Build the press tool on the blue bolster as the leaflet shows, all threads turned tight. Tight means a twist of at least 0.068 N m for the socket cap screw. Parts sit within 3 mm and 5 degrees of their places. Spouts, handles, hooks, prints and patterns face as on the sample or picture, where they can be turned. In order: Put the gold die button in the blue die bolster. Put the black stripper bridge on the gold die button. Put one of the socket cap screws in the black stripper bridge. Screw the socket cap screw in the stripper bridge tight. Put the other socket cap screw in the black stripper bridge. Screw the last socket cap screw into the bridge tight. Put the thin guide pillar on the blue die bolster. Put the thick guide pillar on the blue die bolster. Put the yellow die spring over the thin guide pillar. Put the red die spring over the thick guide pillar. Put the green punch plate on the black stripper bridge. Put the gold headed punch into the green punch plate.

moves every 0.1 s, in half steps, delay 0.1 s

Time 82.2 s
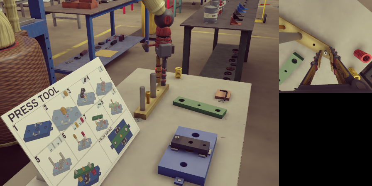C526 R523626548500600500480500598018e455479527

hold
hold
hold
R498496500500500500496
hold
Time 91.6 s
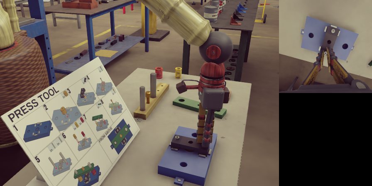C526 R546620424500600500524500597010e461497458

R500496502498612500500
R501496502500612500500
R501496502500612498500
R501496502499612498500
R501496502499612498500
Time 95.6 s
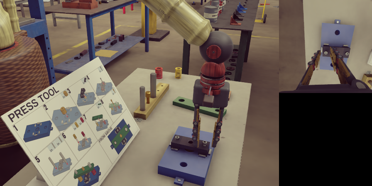C526 R547619425500600500400500507030e461497459

R496496501500386500482
R498496500500386500500
R498498500502394500500
R498496500502432500500
R498496500500474498500
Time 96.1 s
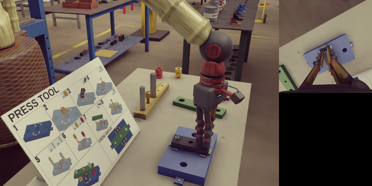C526 R547619425499600500439500421011e462497458

hold
hold
R498496500500546500500
R498496500500592500500
R498496500498614500500
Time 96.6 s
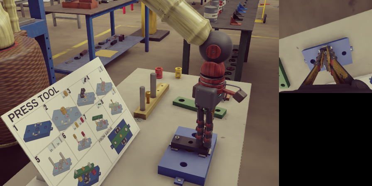C526 R547619425500600500434500425010e462497458

R498496501498614500500
R498496501500614498500
R498496501500614498500
R498496501500614500500
R498496501500614500500
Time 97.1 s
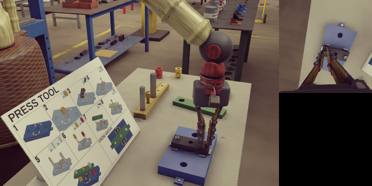C526 R547619424500600500402500519010e461497458

R498496501498614500500
R500496502498614500500
R500496502500614500500
R500496502500614498500
R500496502499614498500
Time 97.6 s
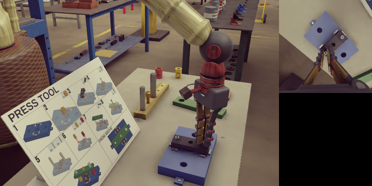C526 R546619424500600500467500594010e462497458

R500496502498616500500
R501496502500616500500
R501496502500614498500
R501496502500614498500
R501496502500614498500
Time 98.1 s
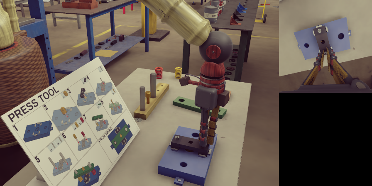C526 R546619424500600500565500576010e461497458

R502496500498614500500
R502496500498614500500
R502496500500614498500
R502496500500614498500
R502496500499614498500
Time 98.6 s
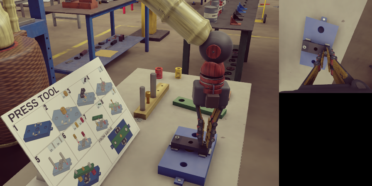C526 R546619425499600500598501482010e462497459

R502496500499614498500
R500496500499614498500
R500496498500614498500
R500496498500614498500
R500496498500606498532
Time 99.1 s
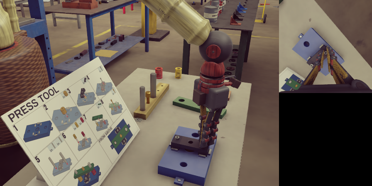C526 R546619425500600500534500406010e462497459

R500496500500568498500
hold
R498496500
hold
R499496498498500500500
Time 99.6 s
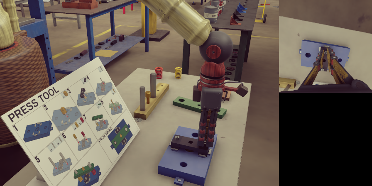C526 R547619425500600500483500401014e462497459

hold
hold
hold
hold
R496496501500492500500
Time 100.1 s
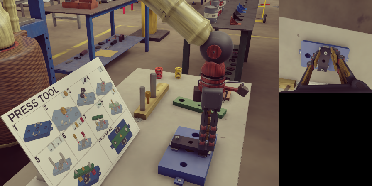C526 R547619425500600500483500401042e462497459

R496496501500454500500
R498496500502412500500
R498496500502390500500
R496498499500386500500
R496496501500386498500
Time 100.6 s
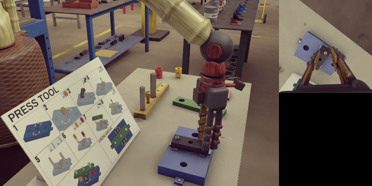C526 R547619425500600500535500406042e462497459

R496494501500386500500
R496496499500386500500
R498498500500386500500
R498498500502386500500
R498496501502386500500
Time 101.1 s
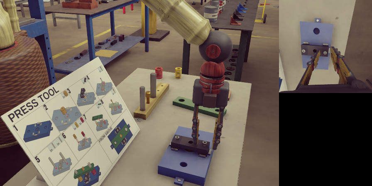C526 R547619425500600500599500484042e461497459

R496496501500386500500
R496496499500386500500
R496496499500386500500
R496496499500386500500
R498496501500386500500
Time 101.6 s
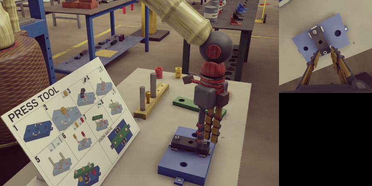C526 R547619425500600500564500577042e461497458

R498496501500386500500
R498496501500386500500
R496496499500386500500
R496496499500386500500
R496496499500388500480
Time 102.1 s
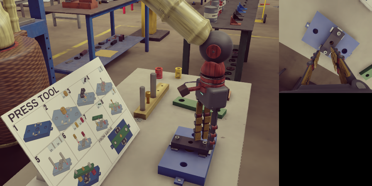C526 R547619425500600500465500594042e461497459

R498496500500388500500
R498496501500386500500
R498496501500386500500
R496496499500386500500
R496496499502386500500
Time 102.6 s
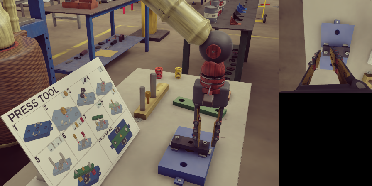C526 R547619425500600500402500518030e461497459

R496496499502386500486
R498496500500386500500
R498496501500394500500
R498496501500432498500
R498496501500474498500
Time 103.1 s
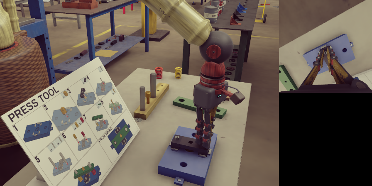C526 R547619424500600500434500425011e462497459

hold
hold
R498496501500546500500
R498496501500592500500
R498496501500614500500
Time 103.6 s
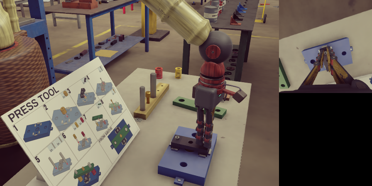C526 R547619424500600500433500425010e461497458

R498496501500616500500
R500496502500616500500
R500496502500616500500
R500496502500616500500
R500496502500614500500
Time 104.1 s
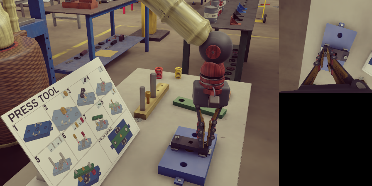C526 R546619424500600500402500519010e461497458

R500496502500614500500
R500496502500616500500
R501496502498616500500
R501496502499616498500
R501496502500614498500
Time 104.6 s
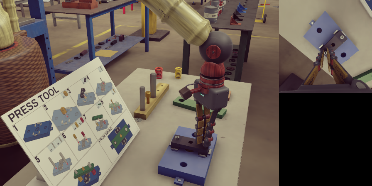C526 R546619424499600500467500595010e462497459

R502496500500614498500
R502496500500616498500
R502496500499616498500
R502496500499616498500
R502494500500614498500
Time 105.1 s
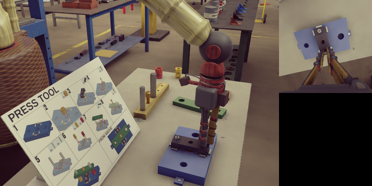C526 R546619425499600500565500576010e462497459

R500494500500614498500
R500494500499616498500
R500494500499616498500
R500494500499616498500
R500494500499616498500
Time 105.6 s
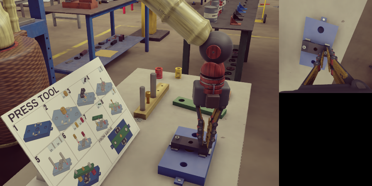C526 R546620425500600500596500472010e462497459

R500494500499614498500
R500494500500614498500
R498494500500614500500
R498494500498614500500
R498494500498606500531
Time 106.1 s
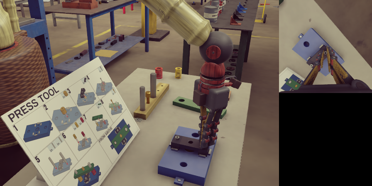C526 R547620425500600501534501406010e462497458

R498494500499568498500
R498494501500526498500
R498494501500504500500
hold
hold
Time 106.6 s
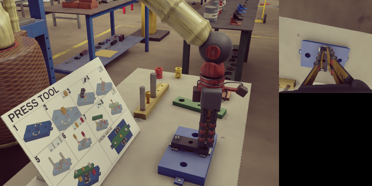C526 R547619425500600500483500401012e461497458

hold
hold
hold
hold
R498496500500494500500
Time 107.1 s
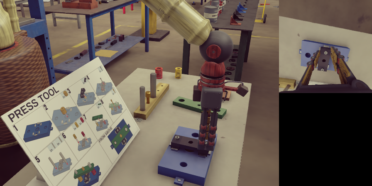C526 R547619425500600500483500401042e462497459

R498496500500454500500
R496496499500412500500
R496496499500390498500
R496496501500386498500
R496496501500386500500
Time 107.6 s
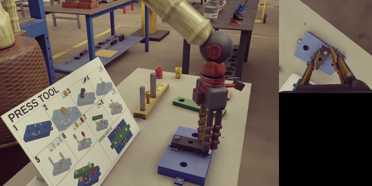C526 R547619425500600500535500406042e461497459

R498496501500386500500
R498498500500386500500
R498498500500386500500
R496496499500386500500
R496494499500386500500
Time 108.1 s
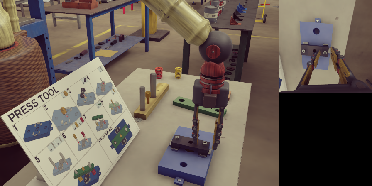C526 R547620425500600500599500484042e461497459

R496496499500386500500
R496498501500386502500
R498498501500388502500
R498496501500388500500
R496494499502386500500
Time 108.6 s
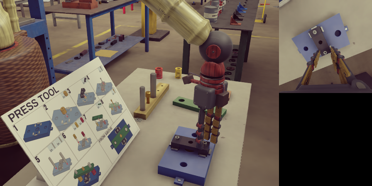C526 R547619425500600500564500577042e462497459

R496494499502386500500
R498496500500386500500
R498498500500386500500
R498496501500386500500
R496496501500386500480
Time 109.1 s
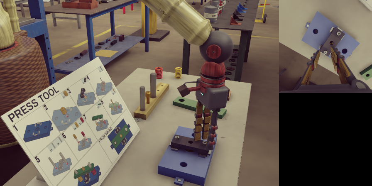C526 R547619425500600500466500594042e462497459

R498494500500386498500
R496496499500386500500
R496496499500386500500
R498498501500386500500
R498496501502386500500
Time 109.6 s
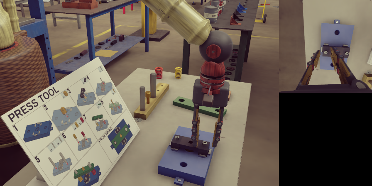C526 R547619425500600500402500518039e462497459

R496496501500386500476
R496496499500386500500
R496496499500394500500
R498496500500432500500
hold
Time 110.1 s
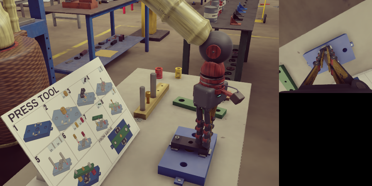C526 R546619425500600500434500425010e462497459

hold
hold
R498496500500546498500
R498496500500592498500
R498496500500614500500
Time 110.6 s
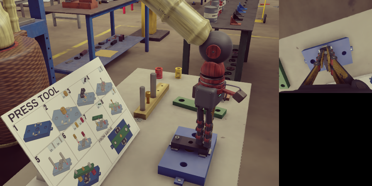C526 R546619425500600500433500425010e462497459

R498496500500616500500
R498496500500614500500
R498494500500614500500
R498494501498614500500
R498494501498614500500
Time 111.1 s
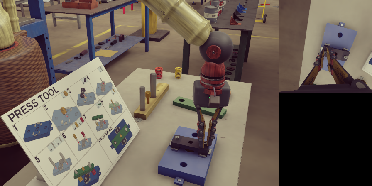C526 R547620424500600500402500520010e462497458

R498494501500614498500
R498494501500614498500
R498494501500614500500
R500494502500614500500
R500494502500614500500
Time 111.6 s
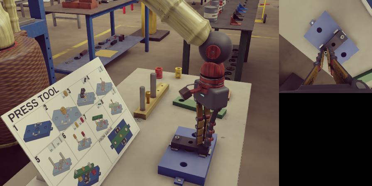C526 R546620424500600500468500595010e461497458

R500494502500614498500
R500494502500614498500
R500494502500614498500
R500494502500614500500
R501494502500614500500
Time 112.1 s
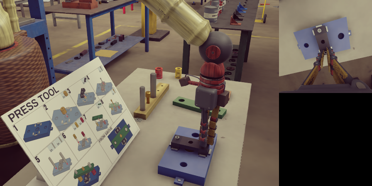C526 R546620424500600500566500576010e461497458

R501494502499614498500
R501494502499614498500
R501494502499612498500
R502494500500612498500
R502494500500614498500
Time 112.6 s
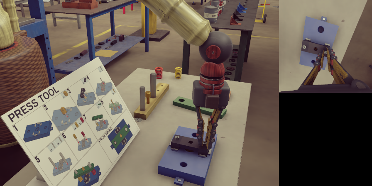C526 R546620425500600500598500482010e462497459

R502494500499614498500
R502494500499614498500
R502494500499614498500
R502494500500614498500
R500494500499606498532
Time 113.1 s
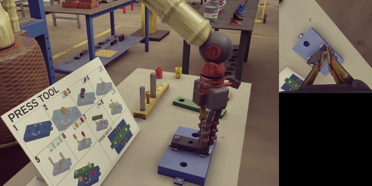C526 R546620425500600500534500406010e462497459

R500494500499568498500
hold
R500494500500504500500
hold
R498494500
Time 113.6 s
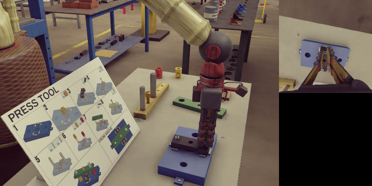C526 R547620425500600500483500401012e462497459

hold
hold
hold
hold
R498498500500492500500
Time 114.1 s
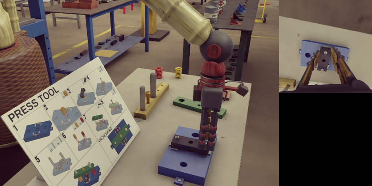C526 R547619425500600500484500401042e462497459

R498496500500454500500
R496496501500412498500
R496496501500390498500
R496496501500386500500
R498496500500386500500
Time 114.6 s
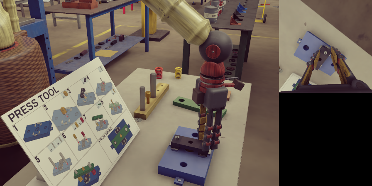C526 R547619425501600500536500407042e461496459

R498498500500386500500
R496498499500386500500
R496496501500386500500
R496494501500386500500
R496496499500386502500
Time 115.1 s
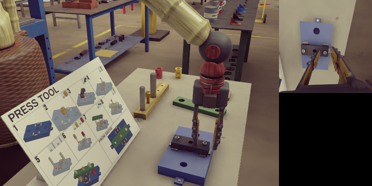C526 R547619425501600500599499484042e461496459

R498498500500386502500
R498498500502386500500
R498496500502388500500
R496494499500388500500
R496494501500386500500
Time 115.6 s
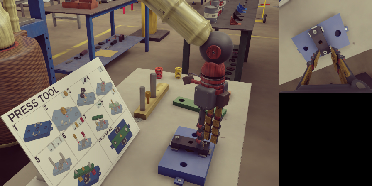C526 R547620425500600500563500577042e462497458

R496494501500386500500
R498496501500386500500
R498498500500386500500
R498498500500386500500
R496496499500386500480
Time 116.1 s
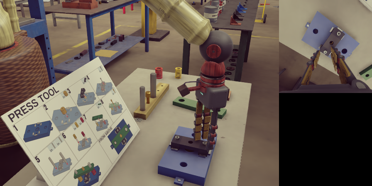C526 R547619425500600500465500594042e462497459

R496494499502386500500
R496496501502386500500
R498498501500386500500
R498496500500386498500
R498494500500386498500
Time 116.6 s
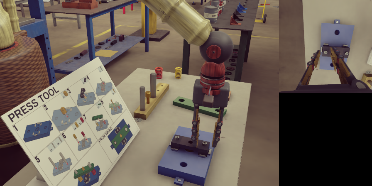C526 R547620425500600500401500517038e462497459

R496496499500386500476
R496496501500386500500
R496498501500394500500
R498496500500434500500
R498496500500474500500
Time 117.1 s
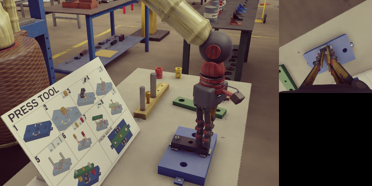C526 R547619425500600500434500425010e461497459

hold
R498496500500500500504
hold
hold
R498496500500548498500
